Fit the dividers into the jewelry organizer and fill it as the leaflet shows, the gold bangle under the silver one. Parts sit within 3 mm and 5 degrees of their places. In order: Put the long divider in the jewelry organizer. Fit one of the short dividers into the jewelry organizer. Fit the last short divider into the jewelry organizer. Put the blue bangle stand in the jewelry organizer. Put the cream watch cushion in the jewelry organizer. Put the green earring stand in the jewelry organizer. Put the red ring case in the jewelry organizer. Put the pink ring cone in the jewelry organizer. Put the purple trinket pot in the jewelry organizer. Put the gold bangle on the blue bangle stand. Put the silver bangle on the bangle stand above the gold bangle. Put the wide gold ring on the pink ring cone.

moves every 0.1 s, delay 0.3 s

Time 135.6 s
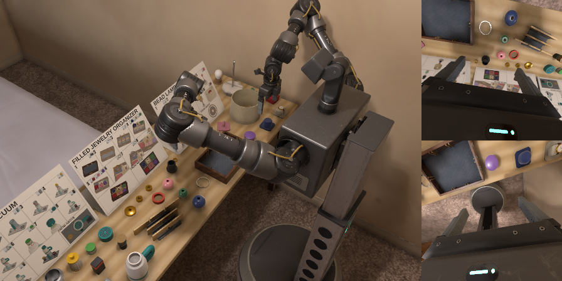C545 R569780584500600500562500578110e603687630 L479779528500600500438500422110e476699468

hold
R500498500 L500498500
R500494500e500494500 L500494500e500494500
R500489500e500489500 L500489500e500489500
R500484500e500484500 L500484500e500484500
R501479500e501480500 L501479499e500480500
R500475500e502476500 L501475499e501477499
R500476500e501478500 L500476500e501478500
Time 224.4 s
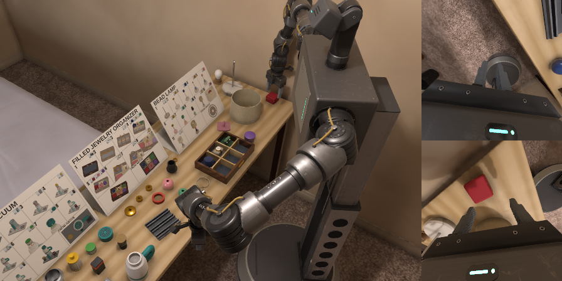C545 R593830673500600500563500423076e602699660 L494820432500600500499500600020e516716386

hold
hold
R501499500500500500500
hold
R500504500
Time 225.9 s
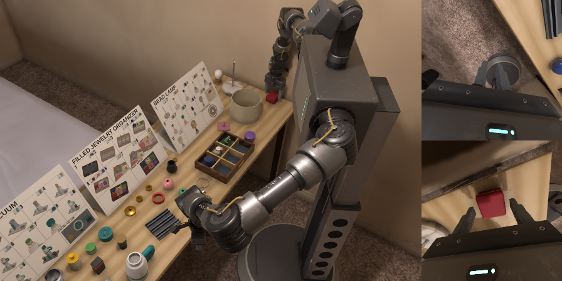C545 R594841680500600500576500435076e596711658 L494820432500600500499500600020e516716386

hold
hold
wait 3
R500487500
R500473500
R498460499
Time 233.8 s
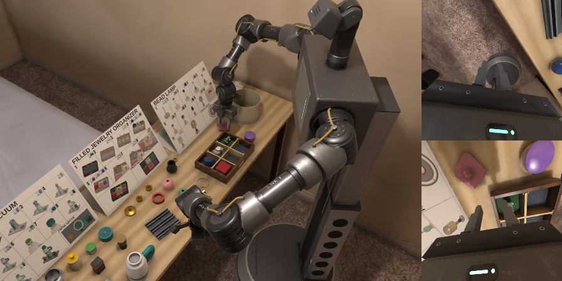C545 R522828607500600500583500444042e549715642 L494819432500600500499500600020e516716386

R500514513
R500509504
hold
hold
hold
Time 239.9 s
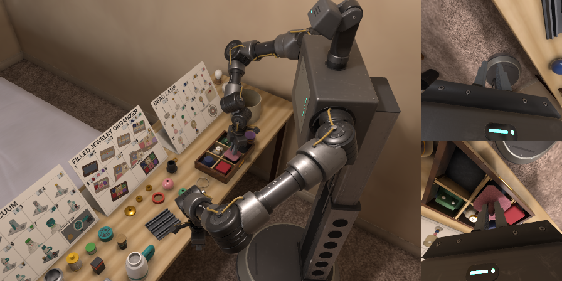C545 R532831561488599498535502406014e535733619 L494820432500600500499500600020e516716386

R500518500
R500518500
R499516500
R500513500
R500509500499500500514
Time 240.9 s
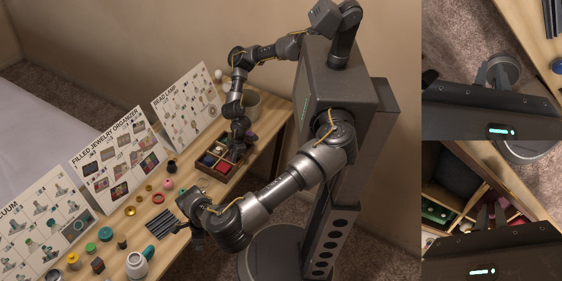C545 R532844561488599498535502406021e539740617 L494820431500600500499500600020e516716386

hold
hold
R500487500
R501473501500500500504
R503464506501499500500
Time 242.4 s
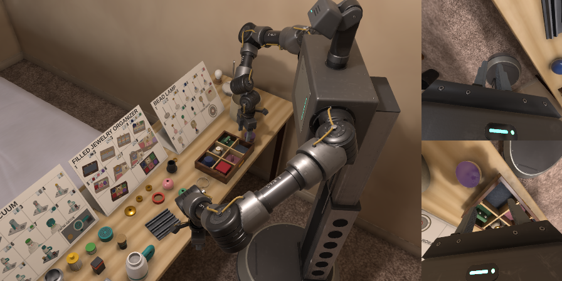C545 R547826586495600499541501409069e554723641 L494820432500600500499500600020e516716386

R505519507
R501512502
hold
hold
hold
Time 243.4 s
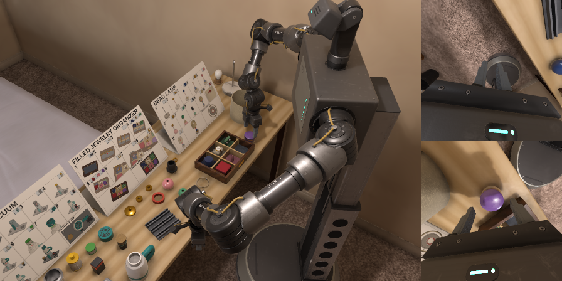C545 R556836600500600500543500410077e565724647 L494820432500600500499500600020e516716386

hold
hold
R500499499500500500475
hold
R500500500
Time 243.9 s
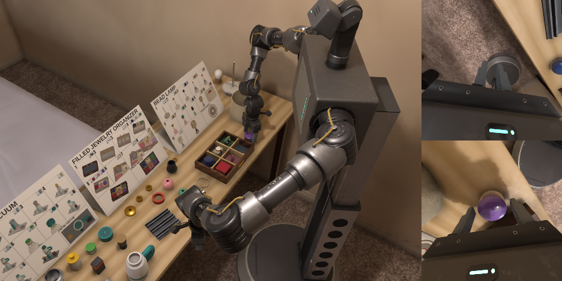C545 R556844600500600500543500410077e565728644 L494820432500600500499500600020e516716386

hold
hold
hold
R500500500500500500494
hold
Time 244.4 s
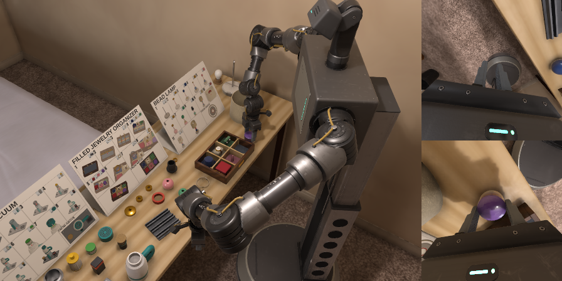C545 R556844600500600500543500410057e565728644 L494820432500600500499500600020e516716386

hold
R500488500
R500474500e500483508
R500464499
R499461496500501500500
R493463488500504499500
R487469477500508499500
R481481466500511499500
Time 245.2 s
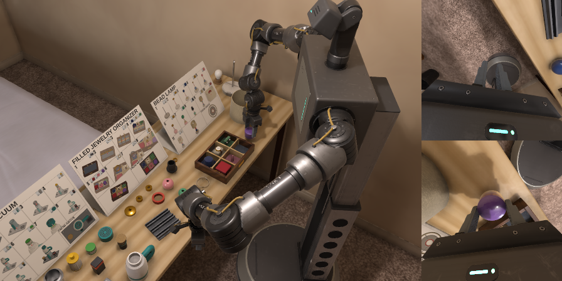C545 R556834600499600500543500410057e565722647 L494820432500600500499500600020e516716386

R477493459500513500500e454511469
R479505461500512500500
R484513469500510500500
R491517482500506500500
R497518494500502500500
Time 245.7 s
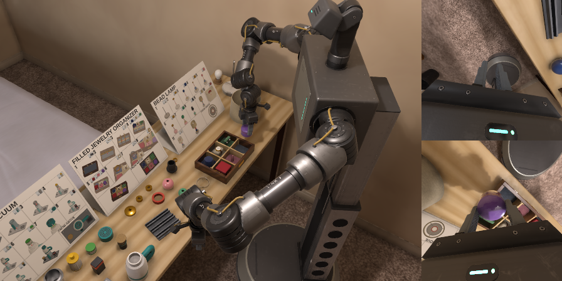C545 R548821586500600500528500404057e552720641 L494819432500600500499500600020e516716386

R500512499
hold
hold
hold
hold
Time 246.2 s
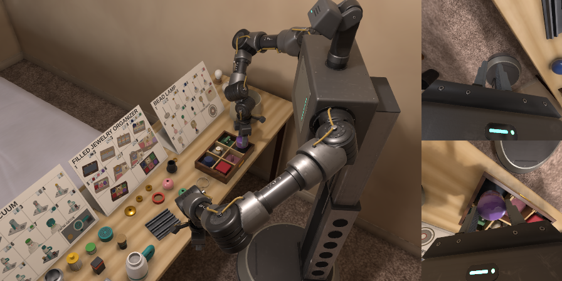C545 R543829577500600500519500402057e544728632 L494820432500600500499500600020e516716386

R500505500
R499512501
R499516500
R500517500
R500516500
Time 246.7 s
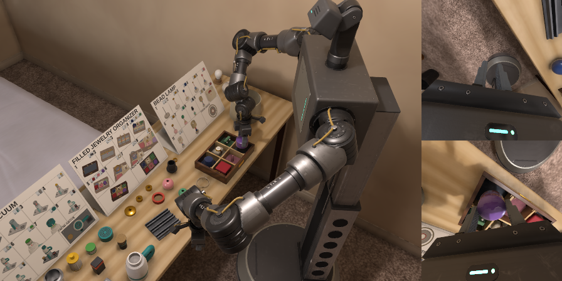C545 R543830577500600500519500402057e545728632 L494820432500600500499500600020e516716386

R501515500
R501512500
R501509500500500500510
R500505500500500500505
hold
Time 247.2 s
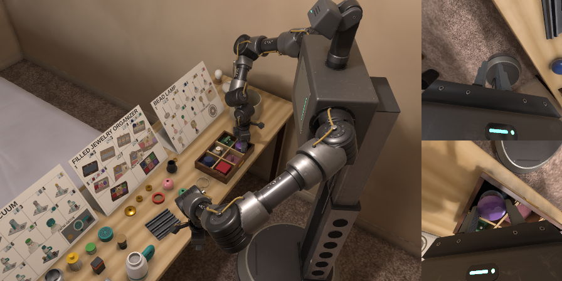C545 R543839577500600500519500402057e546733630 L494820432500600500499500600020e516716386

hold
hold
hold
hold
hold
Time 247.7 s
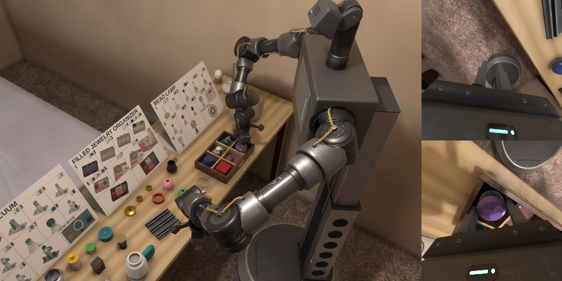C545 R543842577500600500519500402062e547735629 L494820432500600500499500600020e516716386

R500488500
R500475500
R499466500e492480507
R500461500e490476508
R500459500e490476506
R500458500e490477504
R500458501e489475503
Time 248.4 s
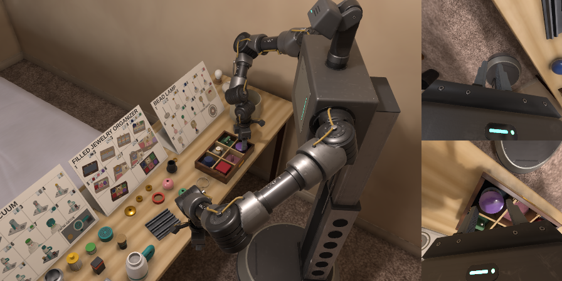C545 R543832577500600500519500402062e545729632 L494820432500600500499500600020e516716386

R500459501e488473501
R500459501e488472500
R501460503e488467500
R502463511500501500500e498463509
R502467522500502500504e513461520
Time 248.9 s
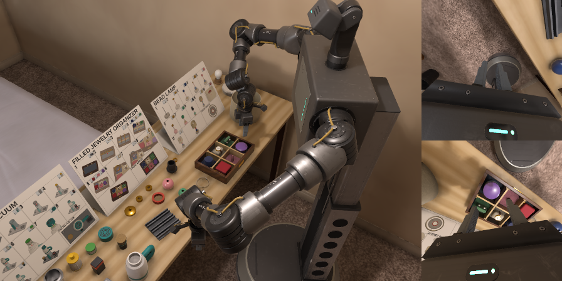C545 R543809578500600500519500402062e540716634 L494820432500600500499500600020e516716386

R504478535500502499500e534470530
R506488545500502499504e552480537
R508495550500503500500
R511499549500503500500
R515500547501503500500
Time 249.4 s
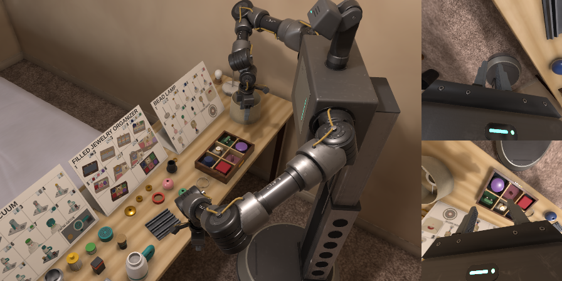C545 R544791587499600500517500401066e545697643 L494820431500600500499500600020e516716386

R518500545501503500506
R522500544500503500500
R525500542500503500500
R526500540501503500500
R525500536501503500503
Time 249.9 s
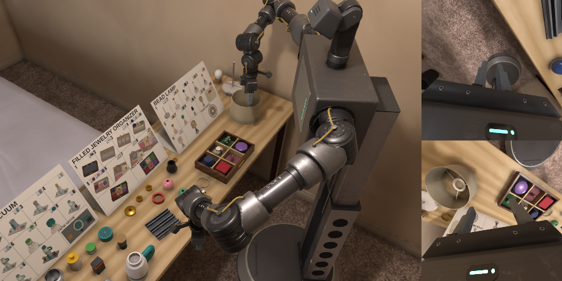C545 R551790613500600500511500401076e581693659 L494820432500600500499500600020e516716386

R520500528
R514500519500501500500
R507500510500501500500
hold
hold
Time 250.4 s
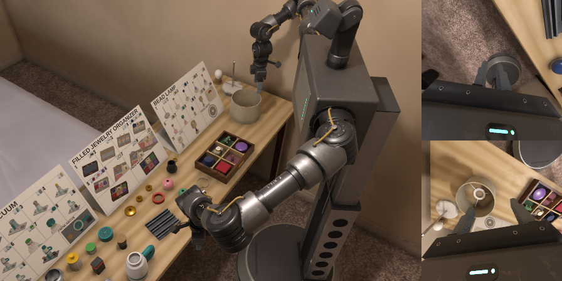C545 R563790632500600500506500400079e609691660 L494819432500600500499500600020e516716386

hold
B501500501
B508500511
B519500528
R496500499 B527501542
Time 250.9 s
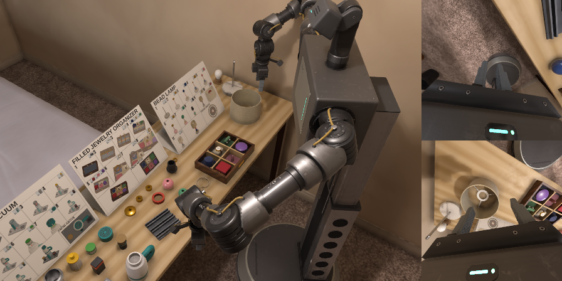C545 R565790636500600500506500400079e613690660 L494820432500600500499500600020e516716386

R493500498 L496503498 B528501545
B521501533
L501500499 B509500514
R509498502 L506496502
hold
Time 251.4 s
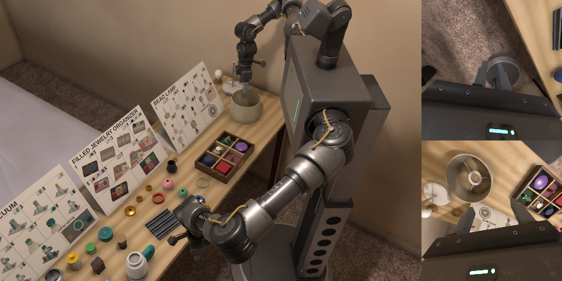C545 R541790631500600500516500401079e586690659 L492820420500600500488500599020e519716376

hold
hold
R494501498
hold
hold
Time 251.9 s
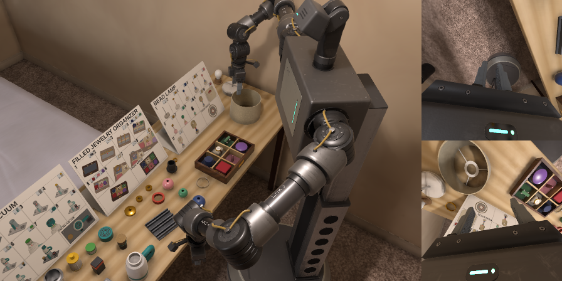C545 R537789629499600500519500402079e580690659 L493819417499600500486500599020e520716374

hold
hold
R499501500 L499501500
R498505499e500505500 L498507499e500505500
R499513499e500513500 L499514499e500513500
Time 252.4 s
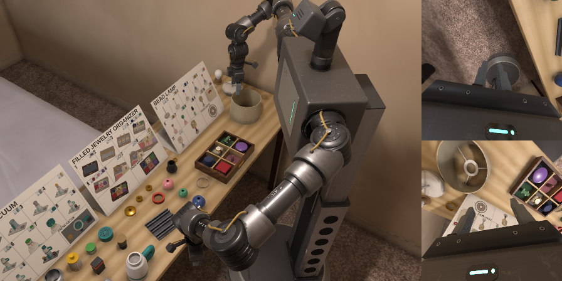C545 R536790629500600500519500402079e580690659 L492819417500600500486500599020e519716374

R500520500e499520500 L501520500e500520500
R501525501e498522500 L501524501e500524501
R501526501e498522500 L500526501e500525501
R500524500e499522500 L500524500e500523500
R499522499e500523500 L500522499e500522500
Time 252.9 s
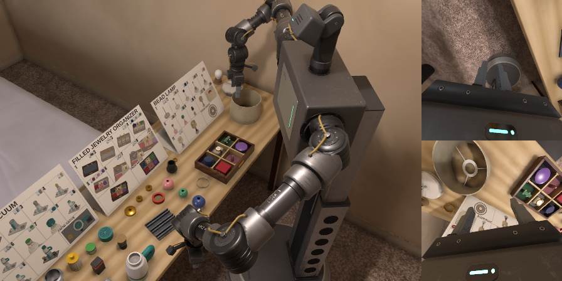C545 R536795629500600500518500402079e579695659 L492825417500600500486500599020e519722374

R499519499e501522500 L500519499e500520499
R500513500e504520500 L500514500e500517498
R501506500
hold
hold
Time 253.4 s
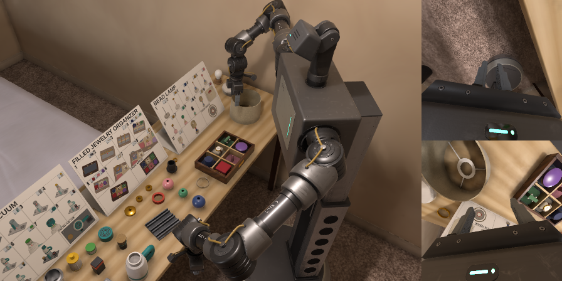C545 R536808629500600500519500402079e579707659 L492838417500600500486500599020e519734375

hold
hold
R497497511
R494494523500500501500
R491492534
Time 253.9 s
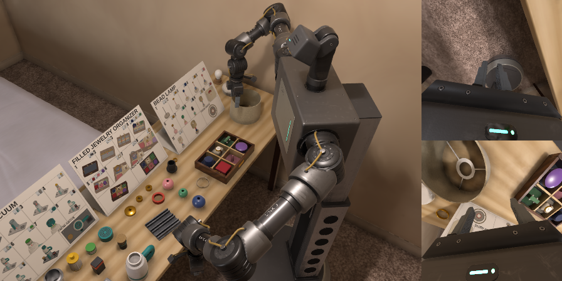C545 R536810629500600500518500402079e580710659 L492839417500600500486500599020e519736374

R489491541500500501500
R486490545500500501500
R486489546500500502500e504502499
R486489546
R487490545500500502500
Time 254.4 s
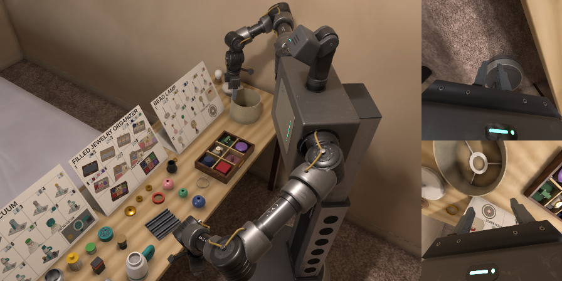C545 R532806643499600499518500402079e584709658 L492839417500600500486500599020e519736374

R487493546
R485496547501500502500
R483500546501501502500
R483505545500501502500
R483512542500500502500
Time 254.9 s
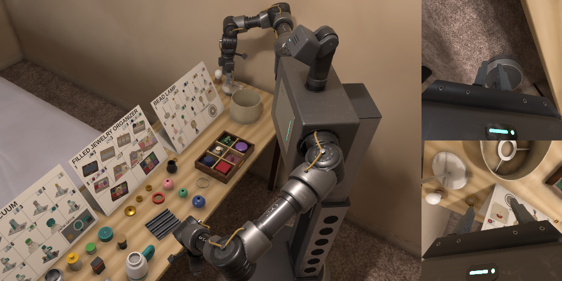C545 R524801668496600498519499402079e582709659 L492839417500600500486500599020e519736374

R484518536501500502500
R487518526501500502500
R491515516
R496508508
hold
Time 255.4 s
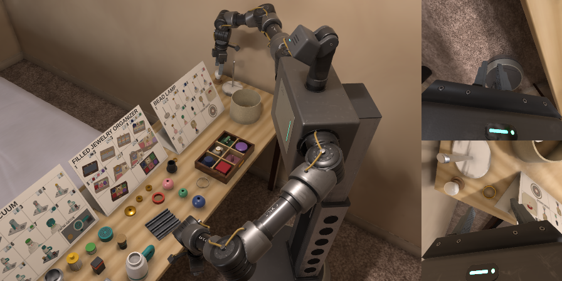C545 R515805691492600498518499402079e565711658 L492839417500600500486500599020e519736374

hold
L501500500
R499502500
R497512499
R496524498
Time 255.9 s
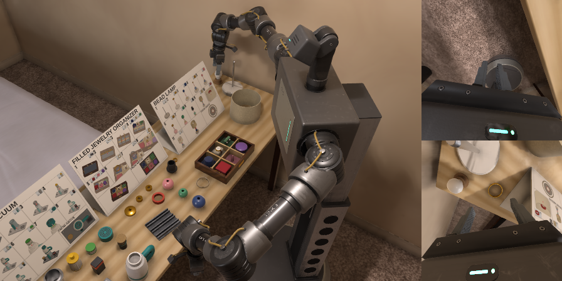C545 R513809696491600498518500402079e559714656 L492840417500600500486500599020e519736374

R495533497
R495539497
R494540497
R494540496
R494535495
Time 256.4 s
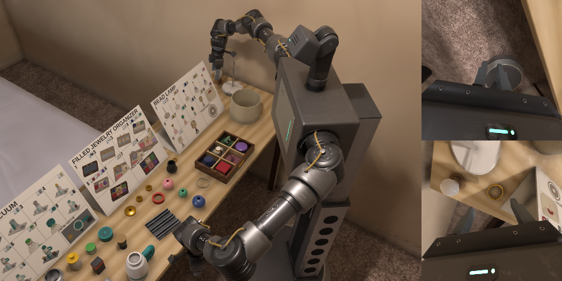C545 R512816695491600498518500402079e554718655 L492840417500600500486500599020e519736374

R494532495e486524488
R493529495
R493527495
R495521497
R498515499
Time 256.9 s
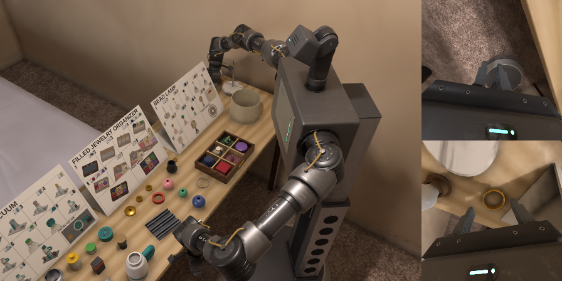C545 R508839693491600498518500402079e544732649 L492840417500600500486500599020e519736374

R499508500
R500502500
hold
R500499500500500500477
R500500500
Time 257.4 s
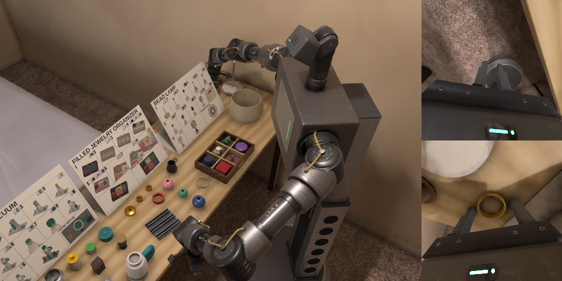C545 R506849691491600498518500402079e539744642 L492840417500600500486500599020e519736374

hold
hold
hold
hold
hold
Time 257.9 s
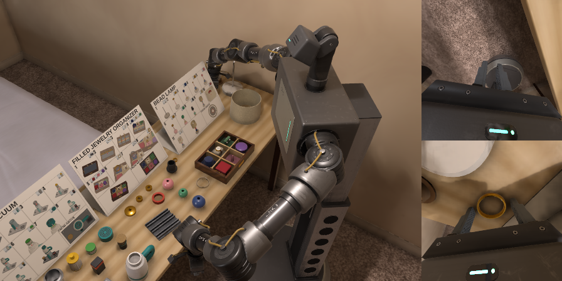C545 R506849691491600498518500402079e539744642 L492840417500600500486500599020e519736374

hold
R500499500500500500495
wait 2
R500500500
hold
R501498500
R503487501
R505474503
